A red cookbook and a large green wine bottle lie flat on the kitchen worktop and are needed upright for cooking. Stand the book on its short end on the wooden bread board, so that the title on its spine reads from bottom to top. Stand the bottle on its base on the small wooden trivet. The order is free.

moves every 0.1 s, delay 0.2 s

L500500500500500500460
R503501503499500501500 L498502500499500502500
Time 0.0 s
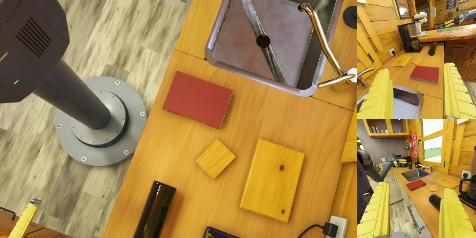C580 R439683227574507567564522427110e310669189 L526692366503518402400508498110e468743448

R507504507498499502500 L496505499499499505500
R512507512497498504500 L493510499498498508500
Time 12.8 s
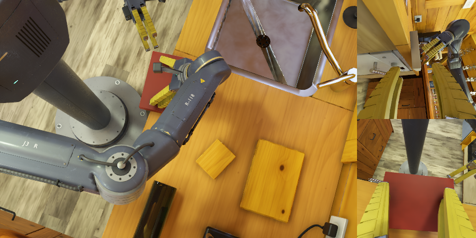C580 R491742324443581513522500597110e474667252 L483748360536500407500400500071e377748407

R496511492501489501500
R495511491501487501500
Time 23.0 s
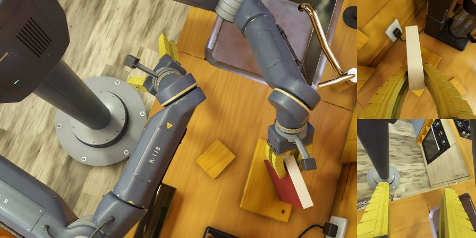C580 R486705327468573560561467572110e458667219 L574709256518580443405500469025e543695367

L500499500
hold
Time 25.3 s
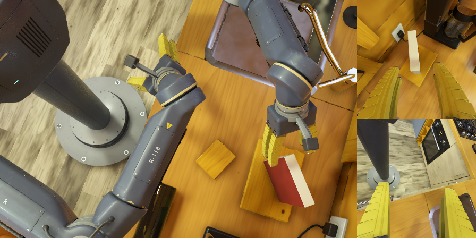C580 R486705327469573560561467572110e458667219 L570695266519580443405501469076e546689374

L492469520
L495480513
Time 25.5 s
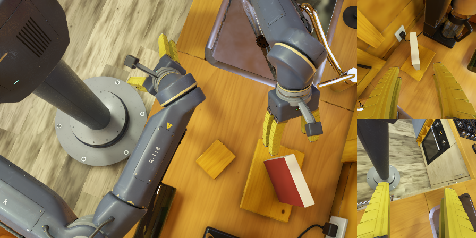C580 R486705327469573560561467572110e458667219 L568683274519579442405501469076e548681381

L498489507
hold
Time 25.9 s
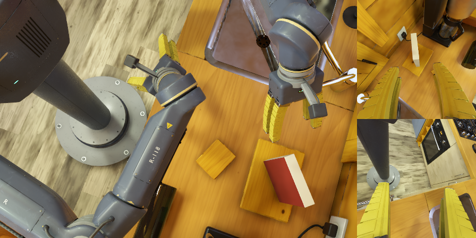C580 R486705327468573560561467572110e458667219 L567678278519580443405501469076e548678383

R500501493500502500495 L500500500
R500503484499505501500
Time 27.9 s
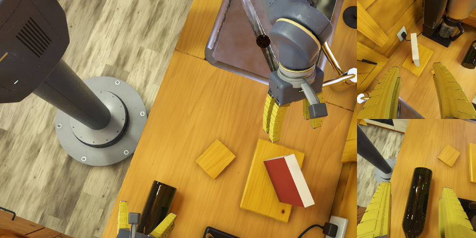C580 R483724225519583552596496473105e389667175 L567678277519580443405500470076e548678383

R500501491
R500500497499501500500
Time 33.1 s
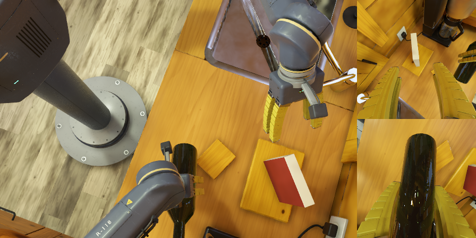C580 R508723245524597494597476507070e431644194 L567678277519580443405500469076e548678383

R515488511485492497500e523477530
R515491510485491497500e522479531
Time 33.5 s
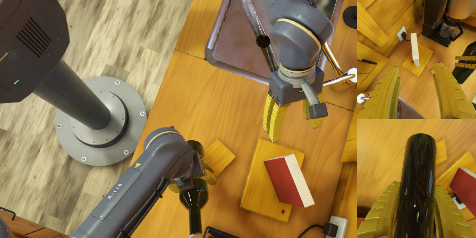C580 R515718249529592474594477524070e442633206 L567678277519580443405500469076e548678383

R515493512484492497500e521485536
R516493511484492497500e520486537
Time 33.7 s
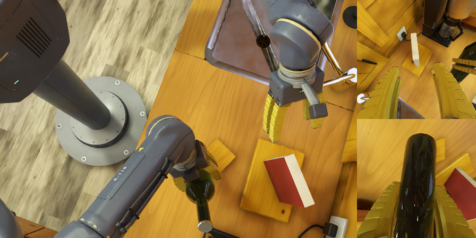C580 R519717252534588465592478534070e447629213 L567678277519580443405500469076e548678383

R515494511485492497500e518488536
R515493511485491497500e516489537
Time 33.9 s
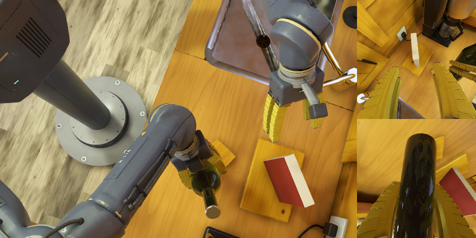C580 R522716254538582457589481542070e452626221 L567678277519580443405500469076e548678383

R514493512485492497500e515491538
R514494511485492497500e514493538
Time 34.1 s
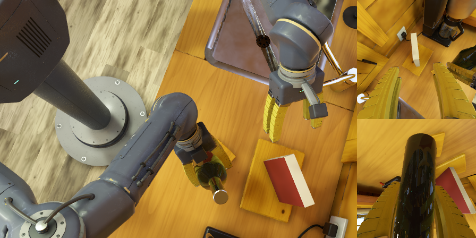C580 R526715256542575450586485549070e457623229 L567678277519580443405500469076e548678383

R513497510486492497500
R512499509488493498500
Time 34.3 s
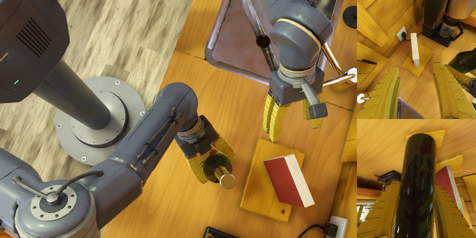C580 R529714258547568444582489556070e460621237 L567678277519580443405500469076e548678383

R509502507491495498500
R506504505494497499500
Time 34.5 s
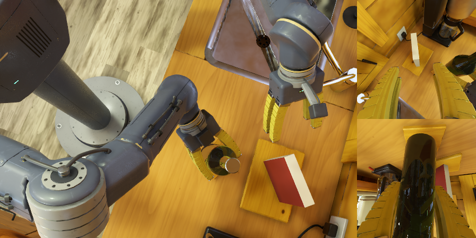C580 R532714260552560439578495562070e464621245 L567678277519580443405500469076e548678383

R502506502497499500500
R500504501
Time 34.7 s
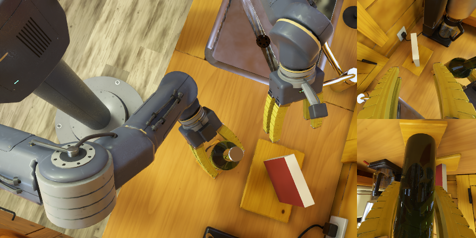C580 R535715262555555437576498565070e466621250 L567678277519580443405500469076e548678383

hold
hold
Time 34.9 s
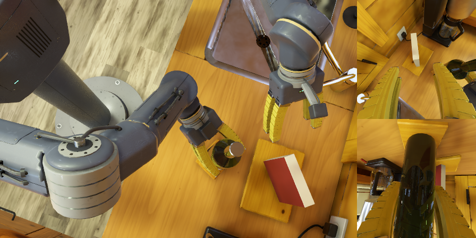C580 R536717262556553436575500566070e467623252 L567678277519580443405500469076e548678383

hold
R499499500
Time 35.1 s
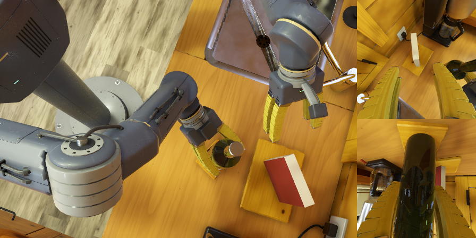C580 R536718262556553436575500566070e468623253 L567678277519580443405500469076e548678383

R499501500
R499503501
R499503501
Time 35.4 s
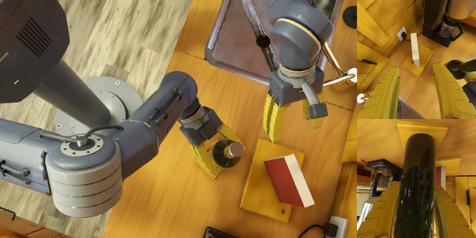C580 R536718262556553436575500566070e468624252 L567678277519580443405500469076e548678383

R499503501
R499503501
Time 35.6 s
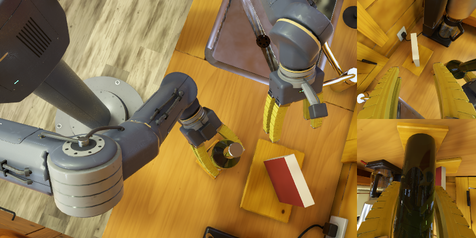C580 R536719262556553436575500566070e468624253 L567678277519580443405500469076e548678383

R499503501
R499497501
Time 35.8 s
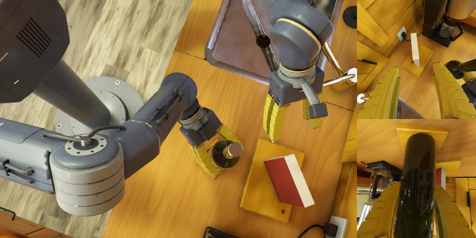C580 R536720262556553436575500566070e468625253 L567678277519580443405500469076e548678383

hold
hold
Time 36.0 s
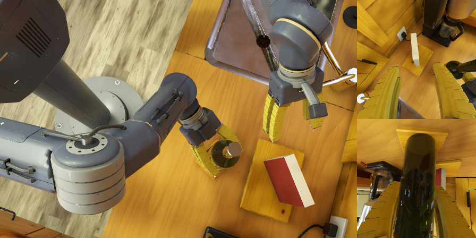C580 R536721262556552436575500566070e469626253 L567678277519580443405500469076e548678383

hold
hold
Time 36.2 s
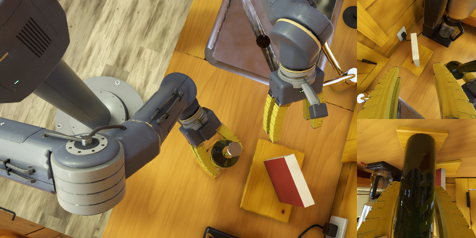C580 R536720263556553436575500566070e468625253 L567678277519580443405500469076e548678383

hold
R500500500500500500538
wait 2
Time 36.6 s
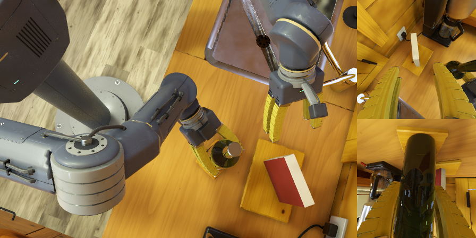C580 R536720262556553436575500566070e468625253 L567678277519580443405500469076e548678383

hold
hold
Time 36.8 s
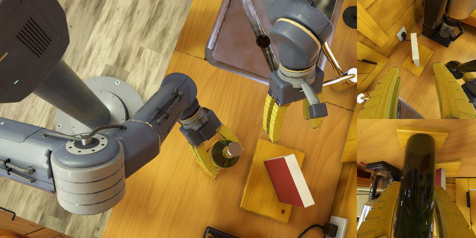C580 R536721263556553436575500566071e469626253 L567678277519580443405500469076e548678383

hold
R500501500
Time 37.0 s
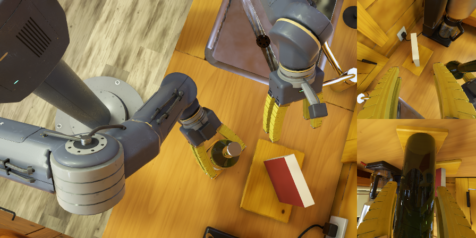C580 R536720262556553436575500566093e468625253 L567678277519580443405500469076e548678383

hold
R499499500
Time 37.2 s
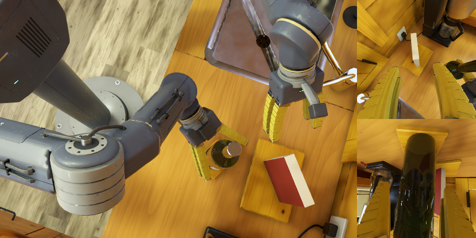C580 R536720263556553436575500566110e468625253 L567678277519580443405500469076e548678383

R496495503
R492489508
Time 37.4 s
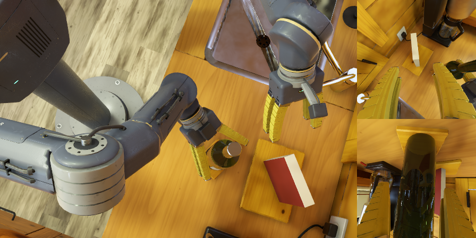C580 R536720262556553436575500566110e468625253 L567678277519580443405500469076e548678383

R486480515
R481473521
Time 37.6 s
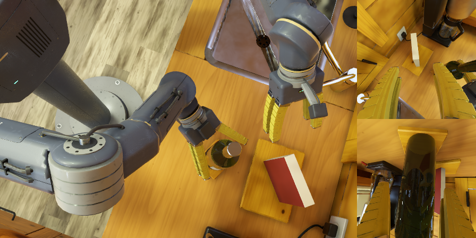C580 R534719263556553436575500566110e468624253 L567678277519580443405500470076e548678383

R478468524
R477465526
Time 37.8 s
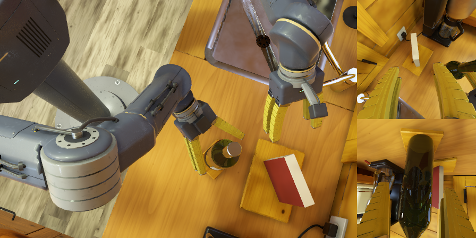C580 R531714267556553436575500566110e467620255 L567678277519580443405500470076e548678383

R476464526
R476465526e487472514
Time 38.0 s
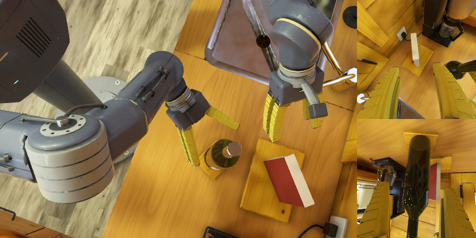C580 R526707273556553437575500566110e465614258 L567678277519580443405500470076e548678383

R477467524
R480471521
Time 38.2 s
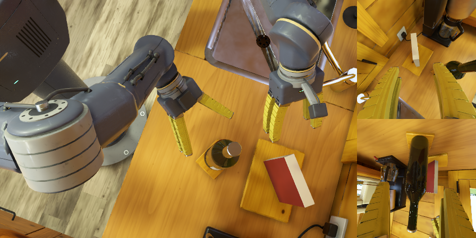C580 R521699279556553437575500566110e462607262 L567678277519580443405500470076e548678383

R485479516
R491487510
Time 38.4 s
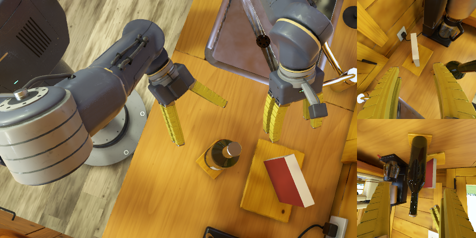C580 R516692284556553437575500566110e459601264 L567678277519580443405500470076e548678383

R497494504
hold
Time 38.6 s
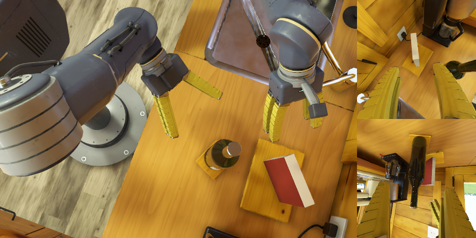C580 R514688287556553437575500566110e457597267 L567678278519580443405500470076e548678383

R500500500
hold
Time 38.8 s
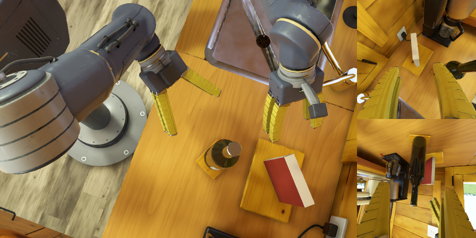C580 R513687288556553436575500566110e456596268 L567678277519580443405500470076e548678383

hold
hold
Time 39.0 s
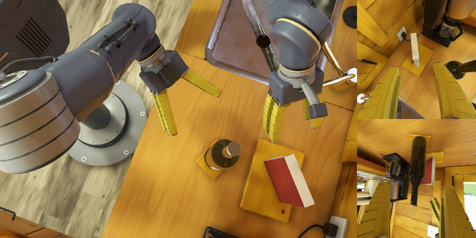C580 R513687288556553436575500566110e456596268 L567678277519580443405500469076e548678383

hold
hold
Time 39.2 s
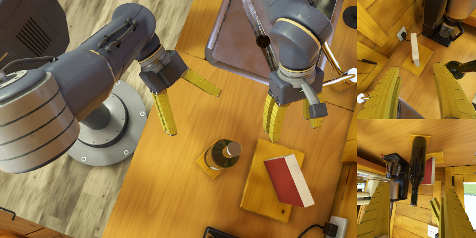C580 R513687288556553436575500566110e456596268 L567678277519580443405500469076e548678383

hold
hold
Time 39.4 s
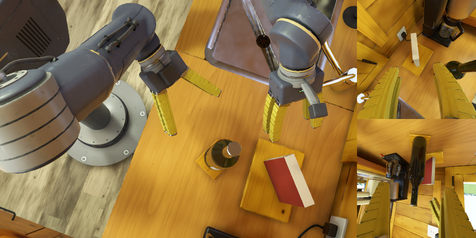C580 R513687288556553436575500566110e456596268 L567678277519580443405500469076e548678383

done
